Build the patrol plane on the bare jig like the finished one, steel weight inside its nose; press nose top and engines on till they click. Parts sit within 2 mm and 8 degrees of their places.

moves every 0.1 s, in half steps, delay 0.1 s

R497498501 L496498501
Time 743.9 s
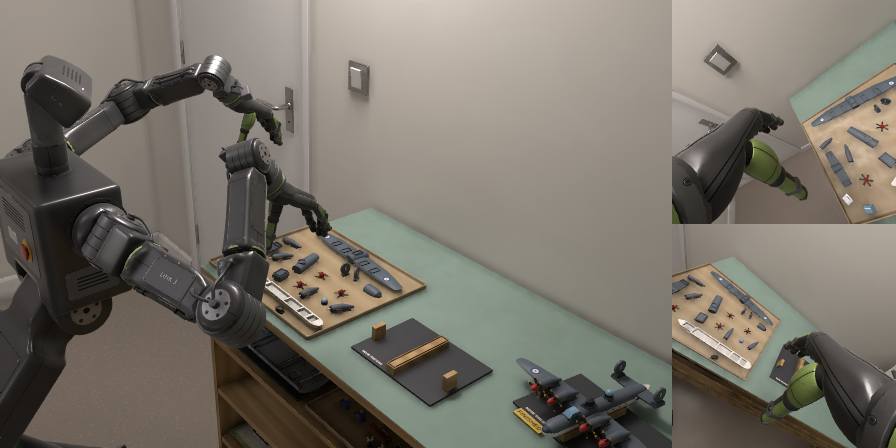C527 R479671585501600500578499563096t515488623i521606624m504606625r487607622l472604602e457665506 L453663689500600500422500437096t515512623i521394624m504394625r487393622l472396602e370643709

hold
Li501500500r500511501l500502501
Li502500500m501500500r500542494l502524507
Li502500500m502500500r502563467l506554496
Lr503550448l507561468
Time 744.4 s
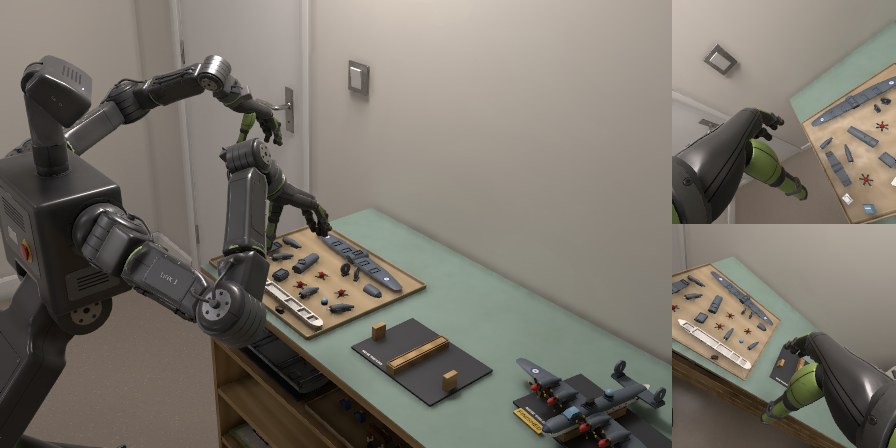C527 R479671585500600500578499563096t515488623i521606624m504606625r487607622l472604602e458666506 L453663689500600500422500437096t515512623i523395624m505394625r488438613l474424609e370643709

Lr502523457l505538455
Ll501510466
Ll500499484
Lr500500498
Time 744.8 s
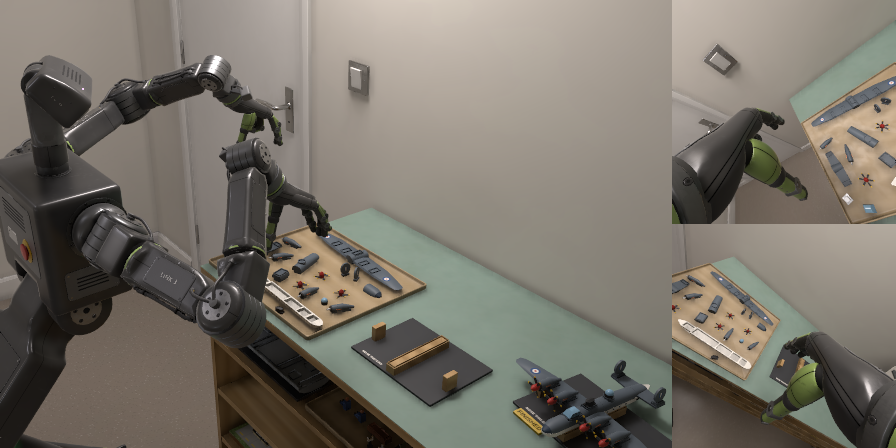C527 R479671585501600500578499563096t515488623i521606624m504606625r487607622l472604602e458666506 L453663689500600500422500437096t515512623i523394624m506394625r490461570l478461563e370643709

Rt507504501i500503499m500501500 L498498499r500499496l501500496
Rt537527501i501509496m500509499r500504499
Rt558557487i503525486m500522495r499513495l497504497 Lr500500498
Rt550581467i505530479m500539482r497528485l494509493 Lr500500499
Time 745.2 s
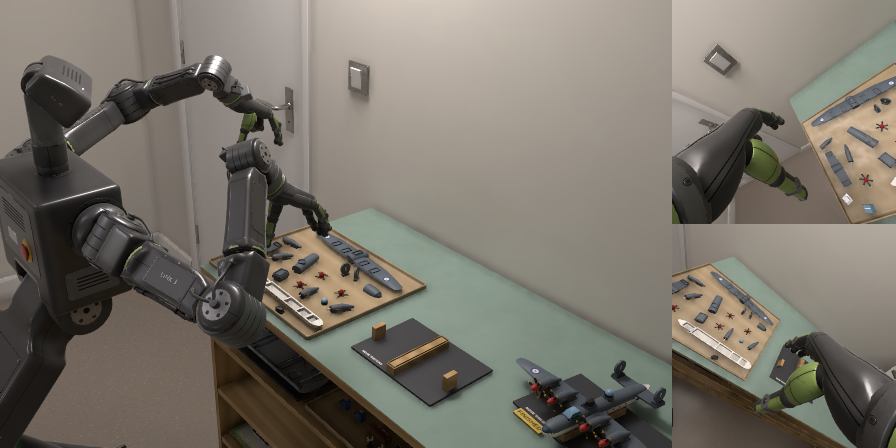C527 R479671585500600500578499563088t553513623i522615620m504617624r487612620l471605602e458666506 L453663689500600500422500437096t515512623i523394624m506394625r490460567l479461559e370643708

Rt510587453i505527478m500535479r496531480l490516486
Rt485561464i503516485r496521484l491516485
Ri501505494l494508492
Rt489509496i499500500m501500500
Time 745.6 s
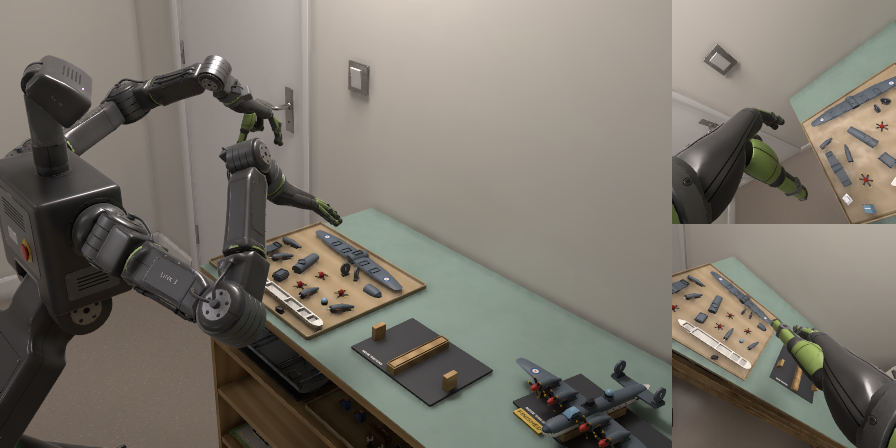C527 R479671585500600500578499563034t566597578i527640601m504651604r483641601l462619590e458666506 L453663689500600500422500437096t515512623i523394624m506394625r490460566l479461559e370643708

Rt495494506i493474520m500478515r500489509l499499501
Rt491479512i490441528m500425517r503447521l502477513
Rt482464511i493420520m501400482r506409498l511438506
Rt470456500i497438506m502423455r507415458l515425477
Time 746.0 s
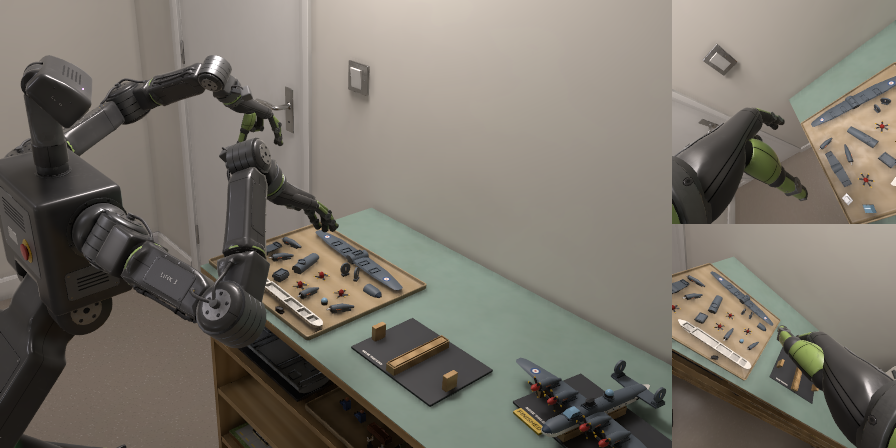C527 R479671585500600500578499563000t554588587i518600626m504599624r484607619l463604601e458666506 L453663689500600500422500437096t515512623i523394624m506394625r490460566l479461559e370643708

Rt473464494m502468456r505454450l511449456
Rm501494480r502489469l507483464
Ri500497499m500499494l503499485
Rt496497497i500497499r500500495l501500495
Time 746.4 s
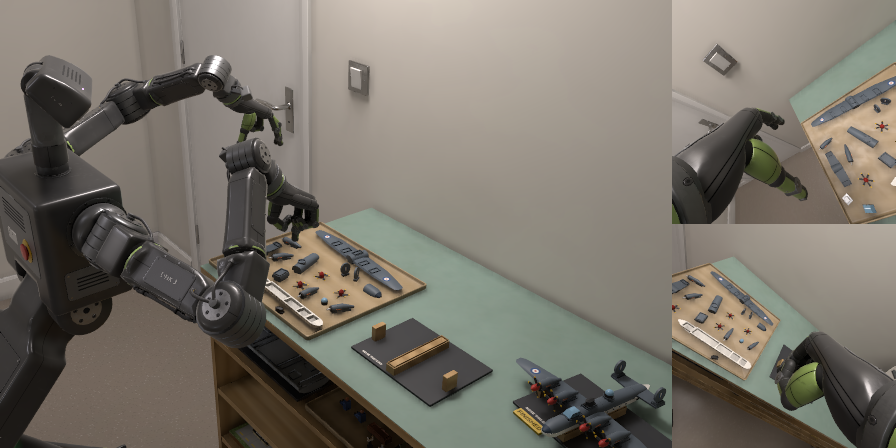C527 R479671585501600500578499563000t524546582i517553626m506544575r490540570l477538562e458666506 L453663689500600500422500437096t515512623i523394624m506394625r490460566l479461559e370643708

R496492501t497498498i501495499m500500499e499494497 L497492501
R496480501e498482499 L497480501e500484500
R497464501e498466499 L496464501e500466500
R497450501e503460503 L496452501e500456500
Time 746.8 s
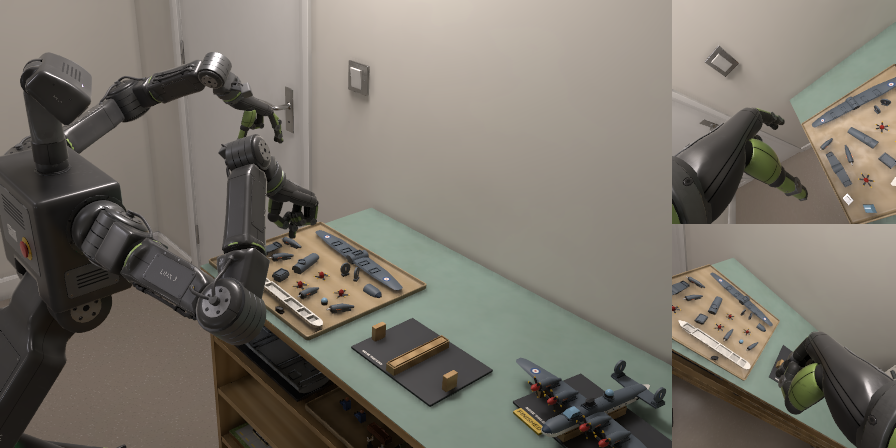C527 R479667585500600500578499563000t521544580i518547624m506544574r490540566l478538559e458662506 L453659689500600500422500437096t515512623i523394624m506394625r490460566l479461559e370639708

R497442501e510460512 L496444501e501450498
R497446501e507462509 L498448499e503452497
R496450501e503458503 L498450499e503454499
R496454499e498454499 L496454501e500456500
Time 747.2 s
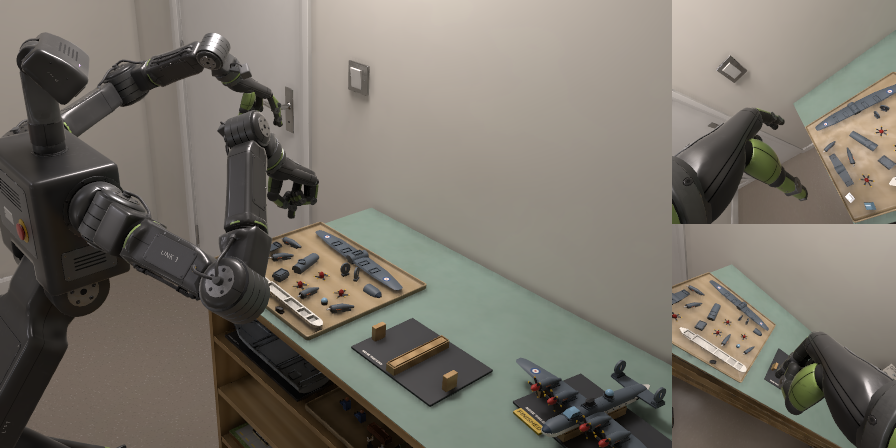C527 R479656585500600500578499563000t521544580i518547624m506544574r490540566l478538559e459653508 L453648689500600500422500437096t515512623i523394624m506394625r490460566l479461559e370629708

R496454501e498456499 L496456501e500458500
R496460501e494454494 L496460501e500460500
R497472501e487454484 L497472501e499468502
Re490474488 L496488501
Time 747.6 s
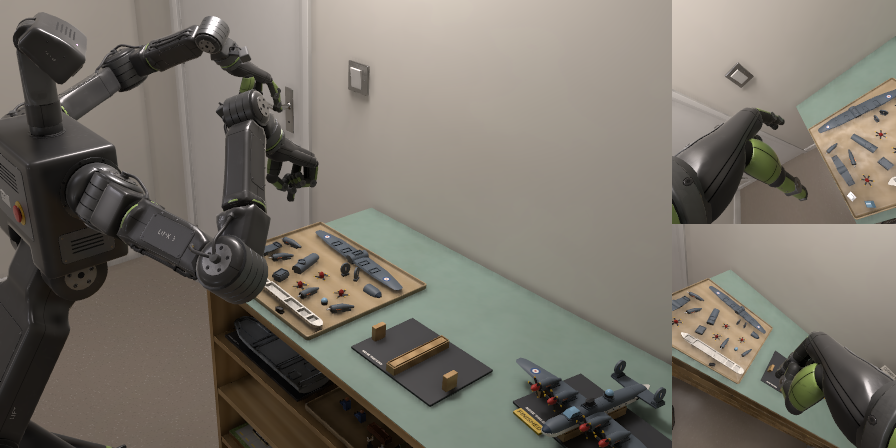C527 R479648585500600500578499563000t521544580i518547624m506544574r490540566l478538559e458643506 L453641689500600500422500437096t515512623i523394624m506394625r490460566l479461559e370620708

hold
hold
hold
hold
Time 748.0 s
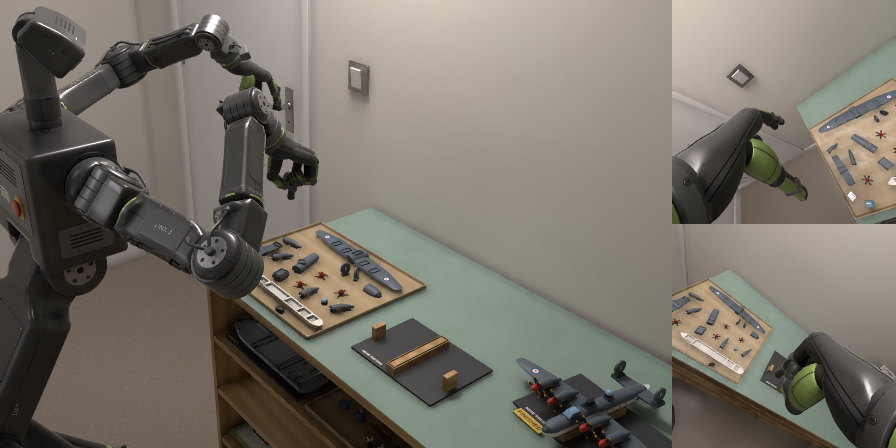C527 R479648585501600500578499563000t521544580i518547624m506544574r490540566l478538559e457642506 L453641689500600500422500437096t515512623i523394624m506394625r490460566l479461559e370620709

R496496501
R493498502501500503500
R490506505504502508500
R486516510506506517500
R478524513509510527500
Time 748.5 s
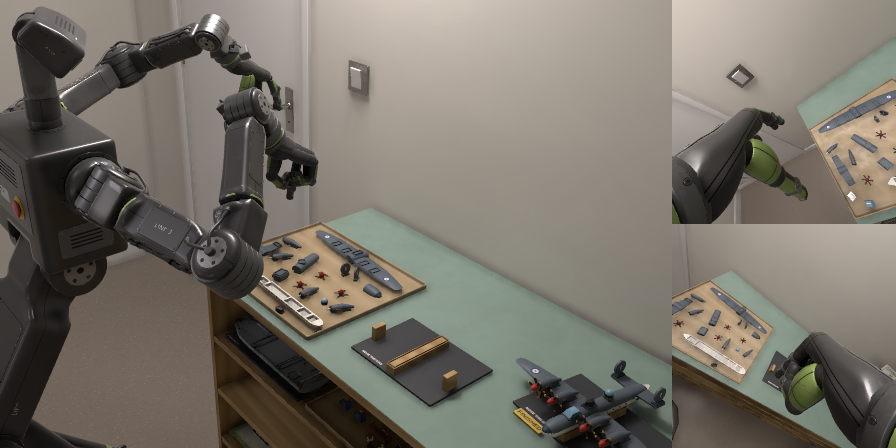C527 R478649585496600502578501562000t521544580i518547624m506544574r490540566l478538559e456642505 L453641689500600500422500437096t515512623i523394624m506394625r490460566l479461559e370620709

R470528517512514536500
R465532521516518544500
R461532524517524553500
R461530526519534560500
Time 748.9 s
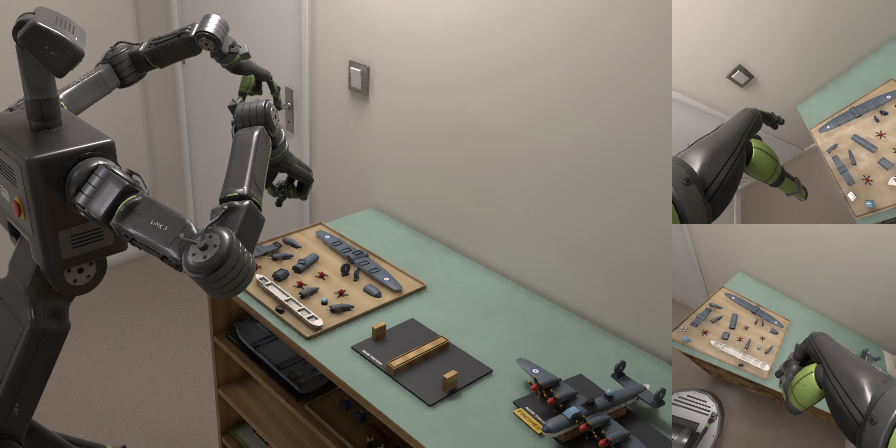C527 R472655589473596512581516556000t521544580i518547624m506544574r490540566l478538559e453639502 L453641689500600500422500437096t515512623i523394624m506394625r490460566l479461559e370620709

R463526531518542566500e476456483
R469522533515550569500e484454492
R478518537514556573500e487446500
R491516537511564574500e489436507
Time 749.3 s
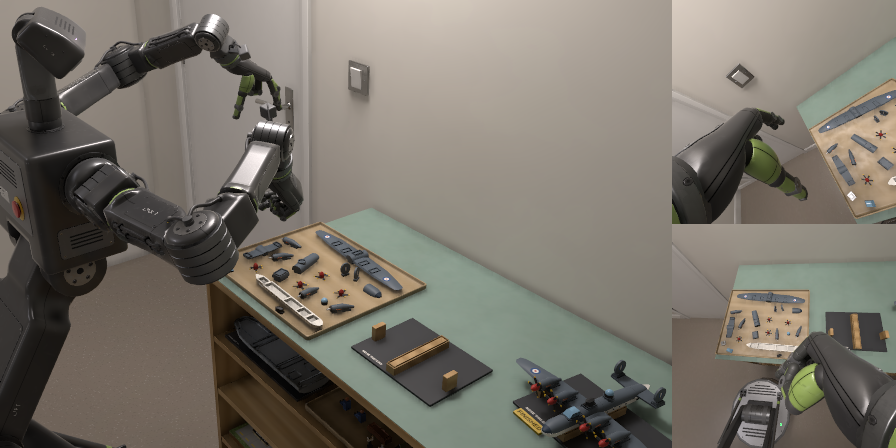C527 R463661598437566541578554532000t521544580i518547624m506544574r490540566l478538559e448626498 L453640689500600500422500437096t515512623i523394624m506394625r490460566l479461559e370620709

R505516538506570572500e495436513
R519518535503572567500e501438522
R531524531500574564500e505442527
R540532523498574559500e509448533
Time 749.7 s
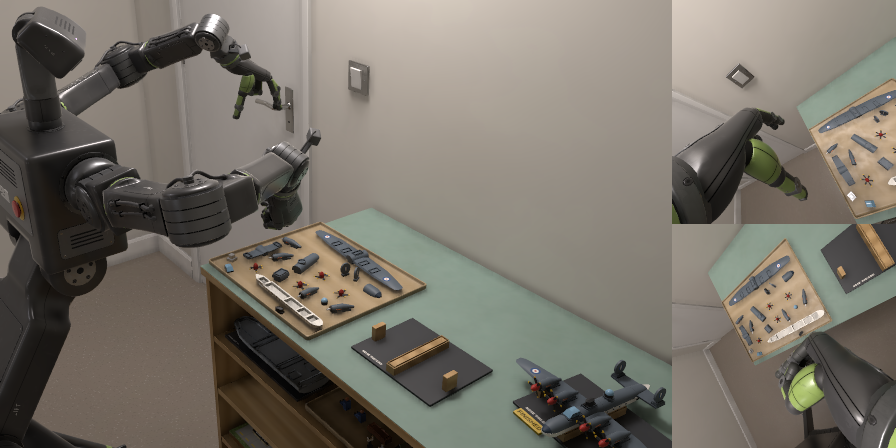C527 R466664607442530576548588502000t521544580i518547624m506544574r490540566l478538559e448613503 L453640689500600500422500437096t515512623i523394624m506394625r490460566l479461559e370620709

R544536518494570551500e514454537
R545538510492564544500e515460540
R541538504493558538500e516468538
R537536498493550530500e514476533
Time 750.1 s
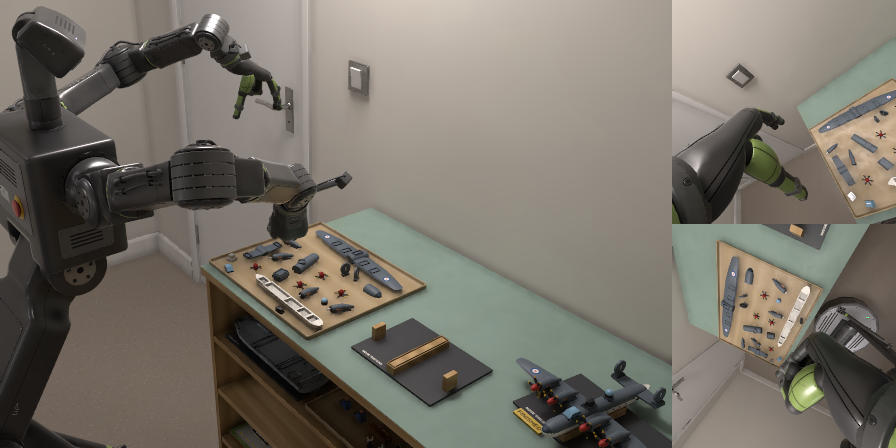C527 R478672611479517596509598484000t521544580i518547624m506544574r490540566l478538559e451604511 L453641689500600500422500437096t515512623i523394624m506394625r490460566l479461559e370620709

R529530498494540521500e512482530
R520522497495530515500
R510512497497518509500
hold
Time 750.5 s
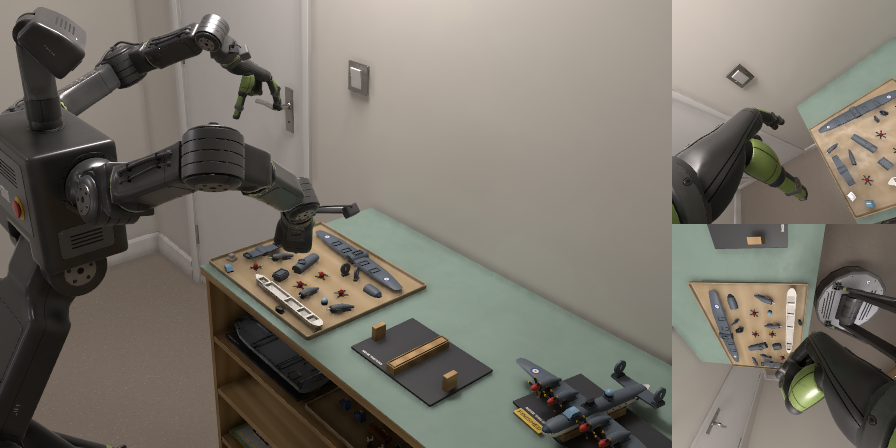C527 R485679611503519598489598481000t521544580i518547624m506544574r490540566l478538559e453602515 L453641689500600500422500437096t515512623i523394624m506394625r490460566l479461559e370620709

R498500499
hold
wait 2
R496496501
R496496501500502500500
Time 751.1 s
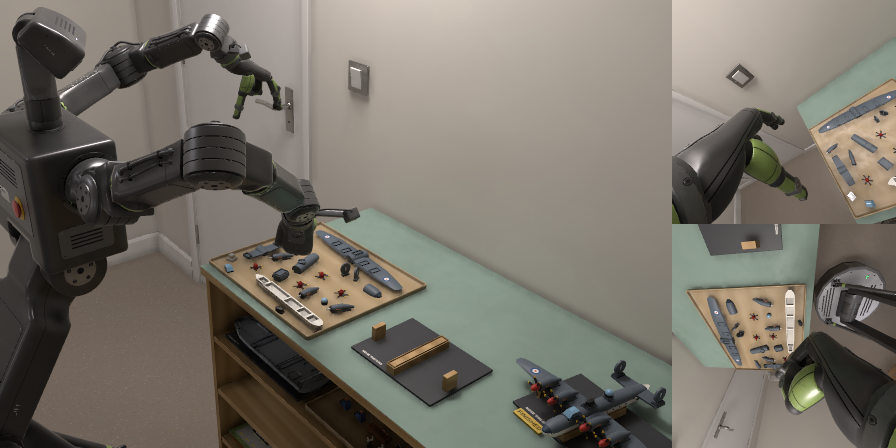C527 R486679611504519598488597481000t521544580i518547624m506544574r490540566l478538559e453602515 L453640689500600500422500437096t515512623i523394624m506394625r490460566l479461559e370620709

R497494501503506503500
R502492507509512510500
R505488510517522517500
R510486514525532526500
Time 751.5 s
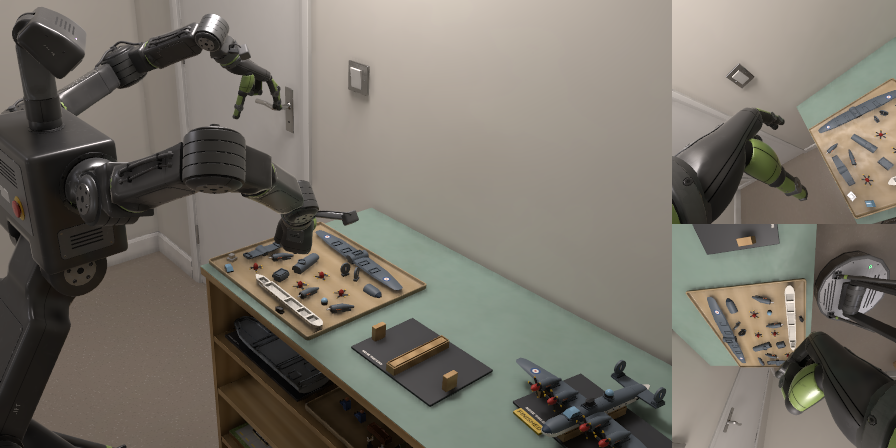C527 R486678612509515598482597487000t521544580i518547624m506544574r490540566l478538559e453603514 L453640689500600500422500437096t515512623i523394624m506394625r490460566l479461559e370620709

R513482516530540534500
R517482517535548545500
R520484514540554555500
R522488510543558564500
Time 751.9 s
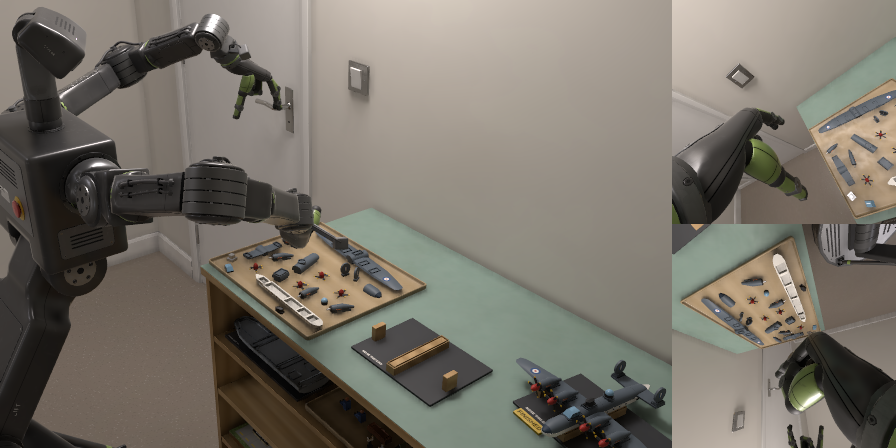C527 R492674615544498590452584525000t521544580i518547624m506544574r490540566l478538559e454618506 L453640689500600500422500437096t515512623i523394624m506394625r490460566l479461559e370620709

R521498508544560573500
R515508505543558582500
R506520506542556590500
R493530512540550595500
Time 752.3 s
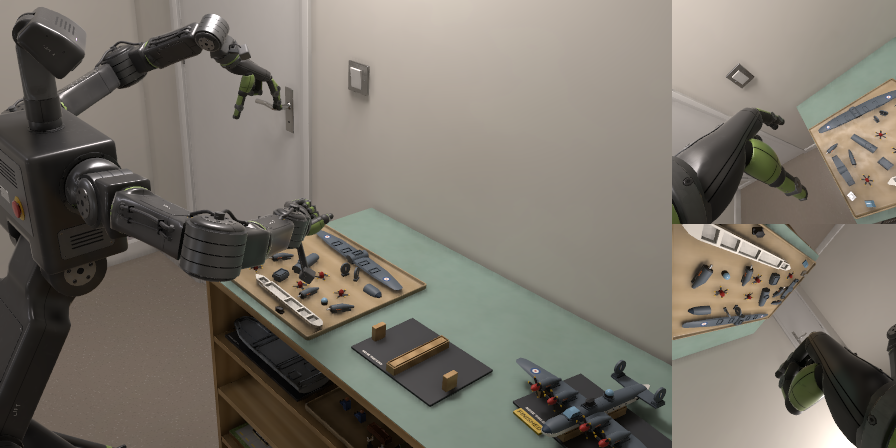C527 R498677615577510563438532571000t521544580i518547624m506544574r490540566l478538559e453638501 L453640689500600500422500437096t515512623i523394624m506394625r490460566l479461559e370620709

R478536520538542599500e487616500
R463538527536536600500e484618509
R447538534533528602500e482610519
R436528541529518596500e484598526
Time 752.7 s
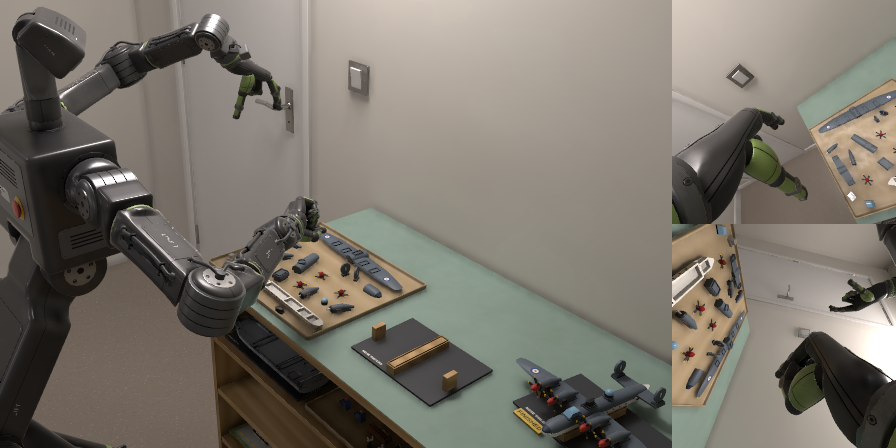C527 R491687620569552550460469587000t521544580i518547624m506544574r490540566l478538559e450662503 L453640689500600500422500437096t515512623i523394624m506394625r490460566l479461559e370620709

R429522544525510590500e485588531
R424512545521504582500e484578532
R425500541516500572500e486564533 L498496499
R432496535512496560500e488552532
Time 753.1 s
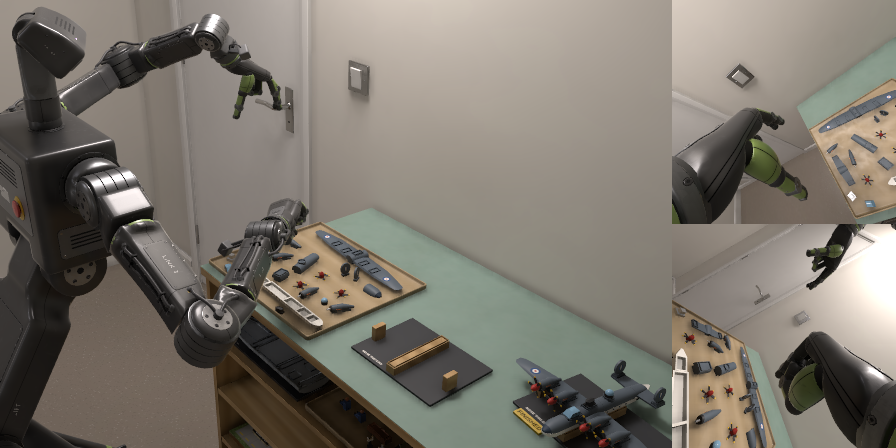C527 R476692629535574557490442581000t521544580i518547624m506544574r490540566l478538559e447676508 L453640689500600500422500437096t515512623i523394624m506394625r490460566l479461559e370620709

R443492528511494546500e490540526
R456490520509494535500e493528519
R471492511505496521500
R485496505
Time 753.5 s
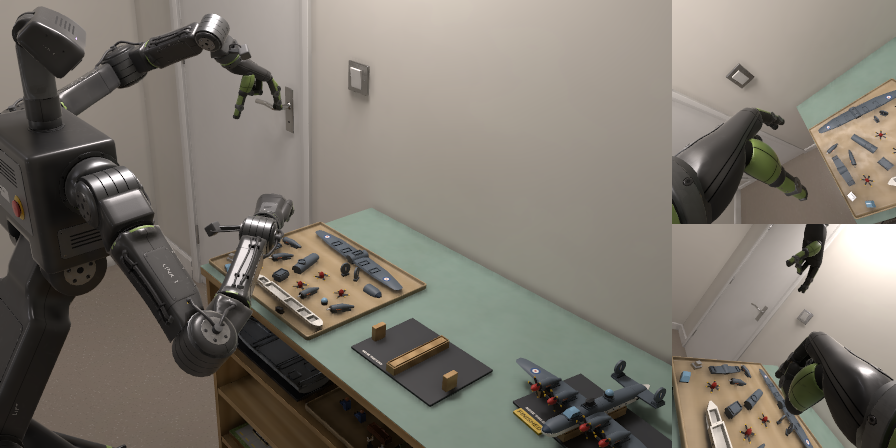C527 R464691635508577564508436576000t521544580i518547624m506544574r490540566l478538559e444686514 L453640689500600500422500437096t515512623i523394624m506394625r490460566l479461559e370620708

R493498502499500502500
hold
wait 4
R496496501
hold
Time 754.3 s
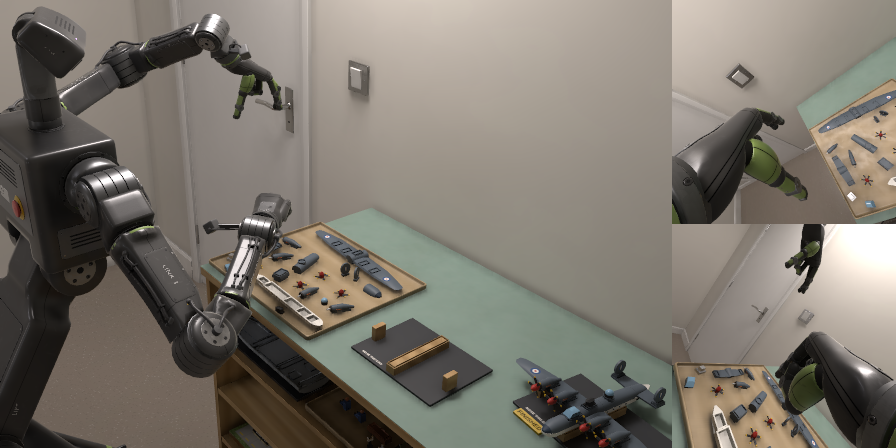C527 R464691635507577564509436576000t521544580i518547624m506544574r490540566l478538559e444687514 L453640689500600500422500437096t515512623i523394624m506394625r490460566l479461559e370620708

hold
R498496499
B500496498
B501487493
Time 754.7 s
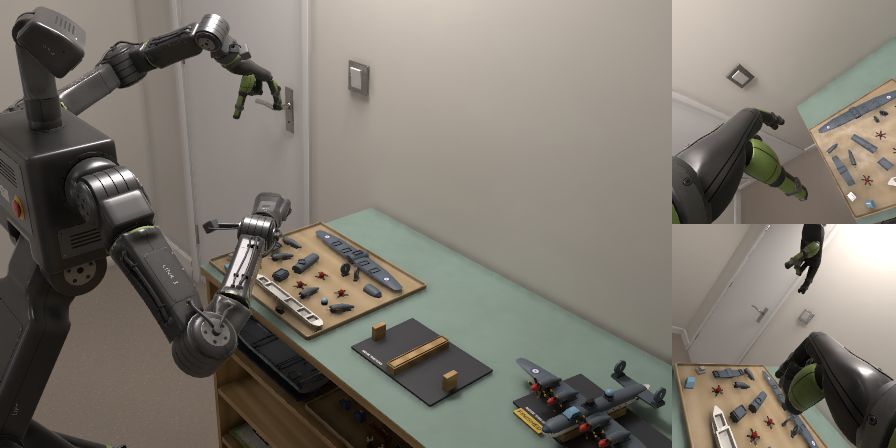C527 R463690635507577564509436576000t521544580i518547624m506544574r490540566l478538559e444687514 L453640689500600500422500437096t515512623i523394624m506394625r490460566l479461559e370620708

B503475486
B504463479
R508502490502500501500 B504454475
B504448472
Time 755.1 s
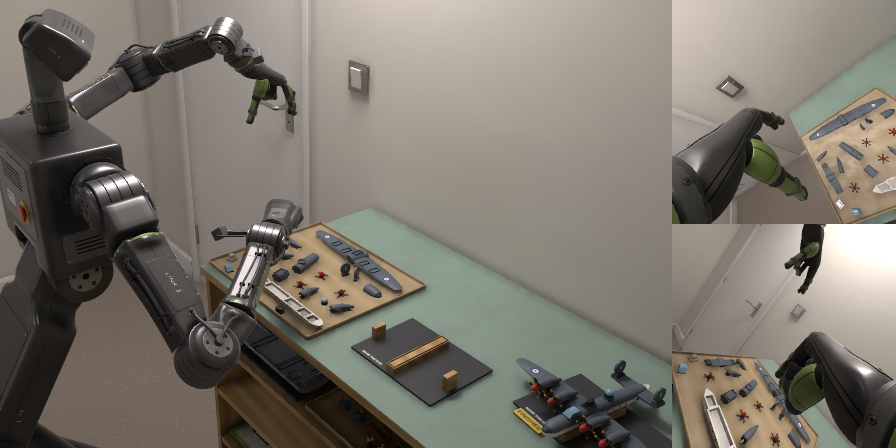C527 R476690619511577563513436576000t521544580i518547624m506544574r490540566l478538559e450686498 L468641674500600499419500442096t515512623i523394624m506394625r490460566l479461559e388620696

R498498495 B505446470
B505446470
B504450472
B503456475
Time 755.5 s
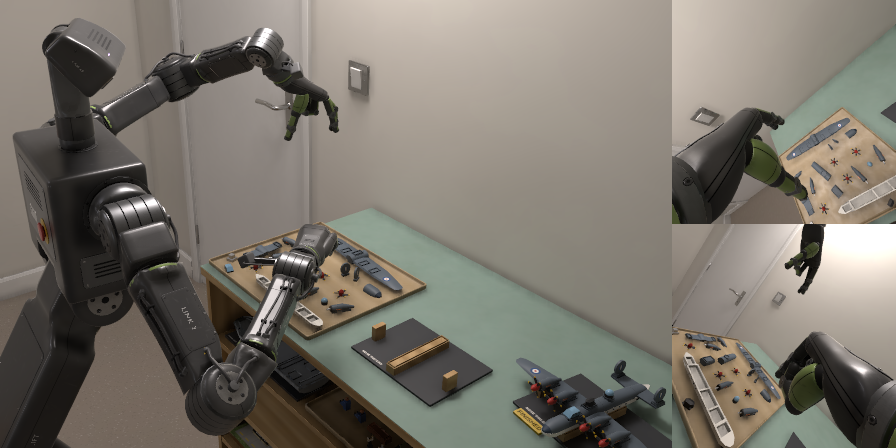C527 R494690590516577562520436574000t521544580i518547624m506544574r490540566l478538559e457686474 L491640645500600500414500449096t515512623i523394624m506394625r490460566l479461559e412620677

B503465480
B502475486
B501487493
B501494496
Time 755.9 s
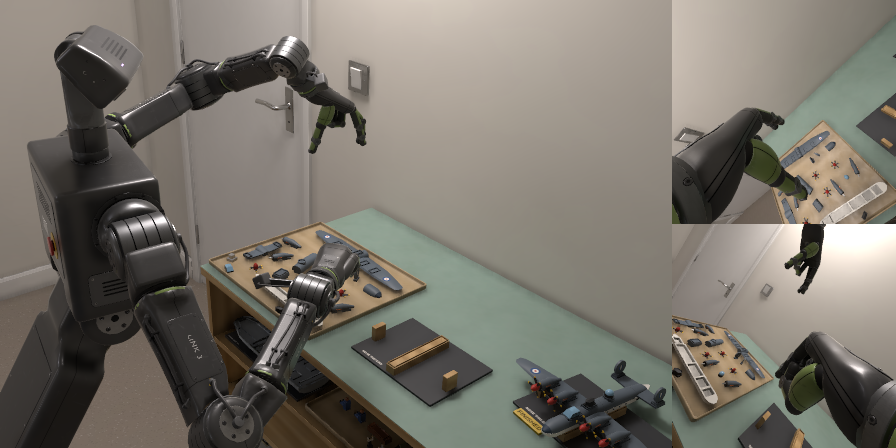C527 R501690576519577562523436573000t521544580i518547624m506544574r490540566l478538559e459687463 L501640631500600500412500453096t515512623i523394624m506394625r490460566l479461559e422620668

B504489494
B507477487
B510464480
B513455474
